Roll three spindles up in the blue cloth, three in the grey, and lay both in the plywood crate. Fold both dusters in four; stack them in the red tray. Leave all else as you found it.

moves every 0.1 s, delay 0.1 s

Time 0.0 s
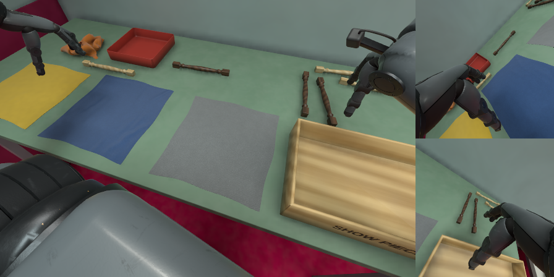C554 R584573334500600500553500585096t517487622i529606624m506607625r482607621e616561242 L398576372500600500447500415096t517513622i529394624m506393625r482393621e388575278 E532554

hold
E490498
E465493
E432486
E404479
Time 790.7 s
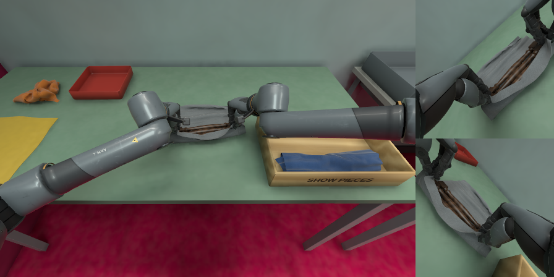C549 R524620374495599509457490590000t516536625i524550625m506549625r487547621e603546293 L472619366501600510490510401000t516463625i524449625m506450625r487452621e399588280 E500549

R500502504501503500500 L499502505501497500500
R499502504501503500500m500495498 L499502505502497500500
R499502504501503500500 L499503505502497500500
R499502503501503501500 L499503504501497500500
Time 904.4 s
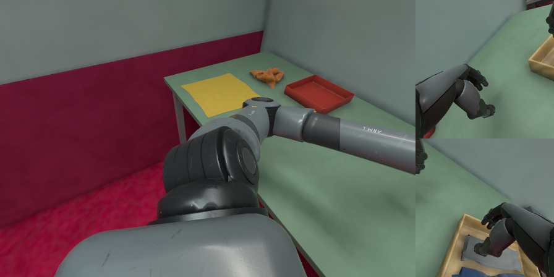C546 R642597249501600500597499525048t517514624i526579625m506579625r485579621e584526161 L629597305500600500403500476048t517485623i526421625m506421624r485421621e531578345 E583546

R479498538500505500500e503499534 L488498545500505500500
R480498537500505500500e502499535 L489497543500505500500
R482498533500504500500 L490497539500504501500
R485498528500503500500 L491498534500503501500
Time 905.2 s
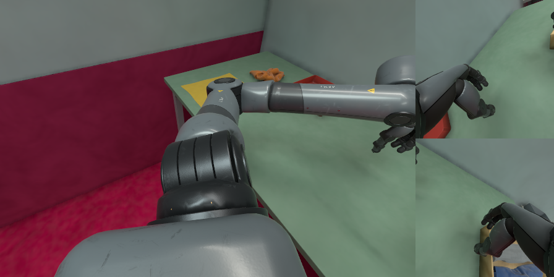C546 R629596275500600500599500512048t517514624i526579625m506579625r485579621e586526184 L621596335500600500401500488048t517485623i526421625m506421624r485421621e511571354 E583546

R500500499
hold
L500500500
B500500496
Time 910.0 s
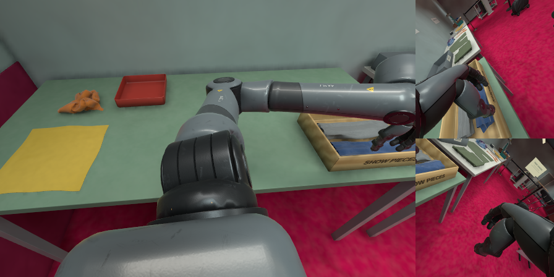C546 R629596275500600500599500512048t517514624i526579625m506579625r485579621e589526185 L621596336500600500401500488048t517485623i526421625m506421624r485421621e515571354 E583546

B438500500
B442500500
B447500500
B453500500
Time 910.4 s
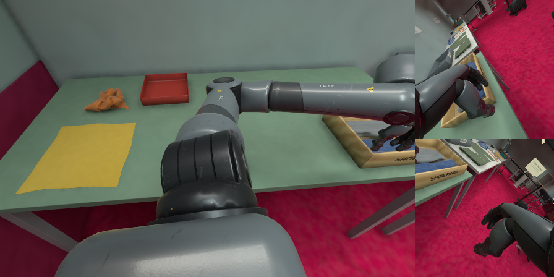C546 R629596275500600500599500512048t517514624i526579625m506579625r485579621e589526185 L621596336500600500401500488048t517485623i526421625m506421624r485421621e514571354 E583546

B460500500
B467500500
B475500500
B483500500
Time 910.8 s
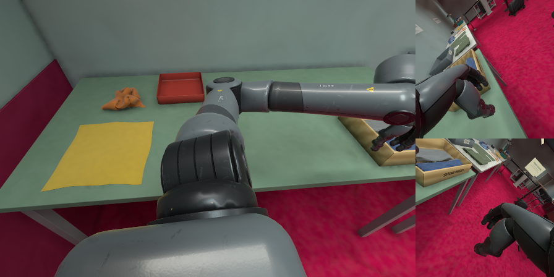C546 R629596275501600500599499512048t517514624i526579625m506579625r485579621e588526185 L621596336500600500401500488048t517485623i526421625m506421624r485421621e513571354 E583546

B492500500
B498500502
B500500507
B500500514
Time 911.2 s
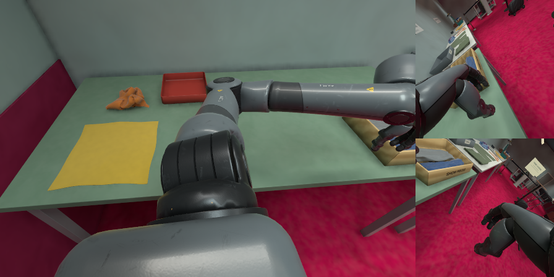C546 R629596275500600500599500512048t517514624i526579625m506579625r485579621e585526184 L621596336500600500401500488048t517485623i526421625m506421624r485421621e511571354 E583546

B500500522
R498499501 L498499501 B500500529
B500500536
R500500501 B501500542
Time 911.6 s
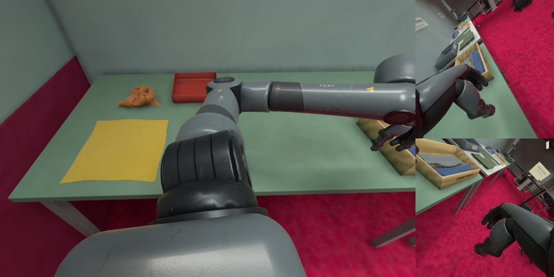C546 R629596275500600500599500513048t517514624i526579625m506579625r485579621e585526183 L621596336500600501401500488048t517485623i526421625m506421624r485421621e513571354 E583546

L499500500 B501500547
B500500552
B500500557
L499499501 B500500563
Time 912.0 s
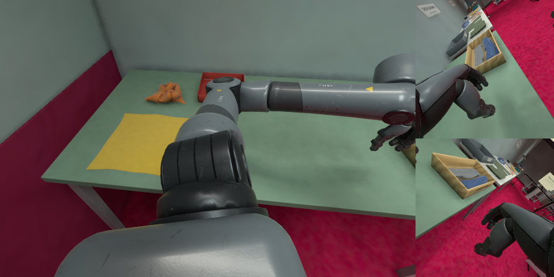C546 R628596275500600500599500512048t517514624i526579625m506579625r485579621e584526182 L620596336500600500401500488048t517485623i526421625m506421624r485421621e513570353 E583546

R499500501 B500500568
B500500572
B500500575
B500500578
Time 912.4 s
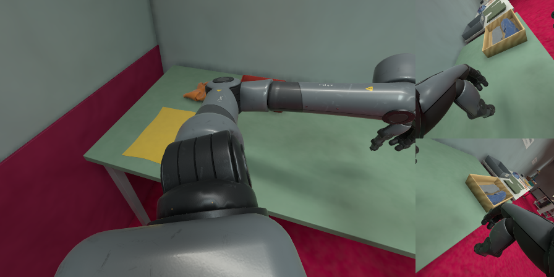C546 R628596276500600500599500512048t517514624i526579625m506579625r485579621e584526182 L621596336500600500401500488048t517485623i526421625m506421624r485421621e514570353 E583546

B500500580
L499500500 B500500582
B500500584
B500500585
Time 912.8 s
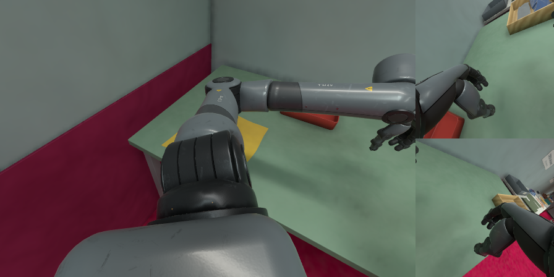C546 R628596276500600500599500512048t517514624i526579625m506579625r485579621e584526182 L620596336500600500401500488048t517485623i526421625m506421624r485421621e514570353 E583546

B500500585
B500500584
B500500583
B500500582
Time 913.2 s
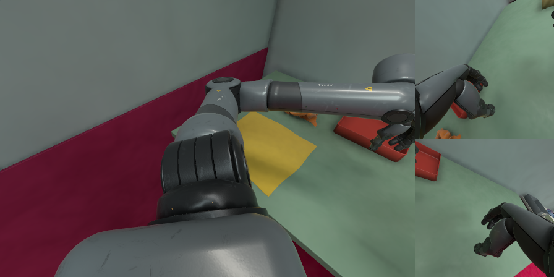C546 R628596276500600500599500512048t517514624i526579625m506579625r485579621e584526182 L620596336500600500401500488048t517485623i526421625m506421624r485421621e514570353 E583546

B500500580
B500500577
B500500573
L500499499 B500500569
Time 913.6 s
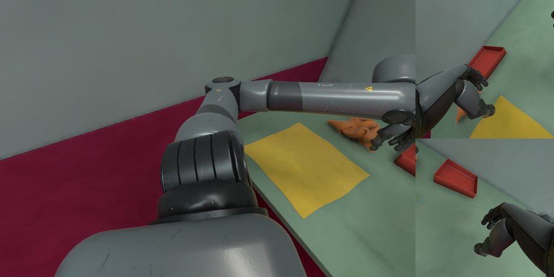C546 R628596276500600500599500512048t517514624i526579625m506579625r485579621e584526182 L620596336500600500401500488048t517485623i526421625m506421624r485421621e514570353 E583546

B500500564
B500500559
B500500554
B500500549
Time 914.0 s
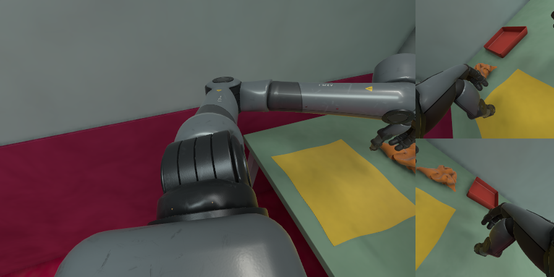C546 R628596276500600500599500512048t517514624i526579625m506579625r485579621e585526183 L620596336500600500401500488048t517485623i526421625m506421624r485421621e513570353 E583546

L500500499 B500500543
R501500499 B500500537
R501500498 B500500530
L501499499 B500500523
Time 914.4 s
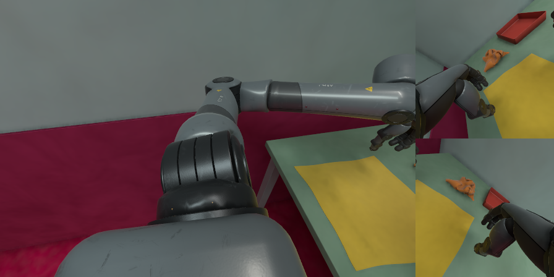C546 R628596275500600500599500512048t517514624i526579625m506579625r485579621e585526184 L621596336500600500401500488048t517485623i526421625m506421624r485421621e512571353 E583546

L501499498 B500500516
B500500509
R500500499
hold
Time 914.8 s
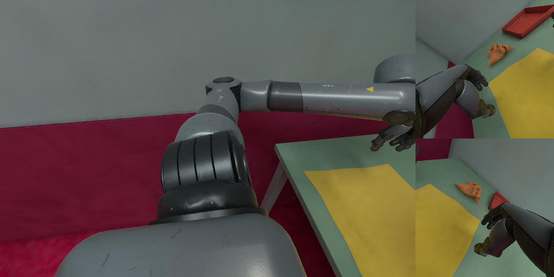C546 R629596275500600500599500512048t517514624i526579625m506579625r485579621e586526184 L621596336500600500401500488048t517485623i526421625m506421624r485421621e511571354 E583546

hold
hold
L500500500
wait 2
E497500
E480501
